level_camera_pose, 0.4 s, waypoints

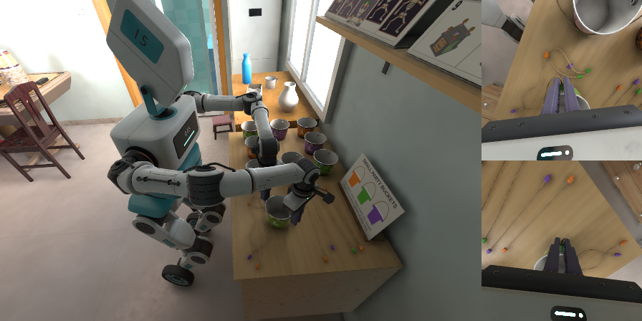R 180 709 450, 1 100 0, -75 1 -66, 10. L 76 710 568, 0 100 0, 75 0 66, 10. Base. Camera 799, -2 67 75, 100 4 0
R545677362501600500425501434010 L519677392500600500575500566010 B500500500

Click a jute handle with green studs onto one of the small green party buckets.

R545678363501600500425500434000 L519678392500600500575500566000
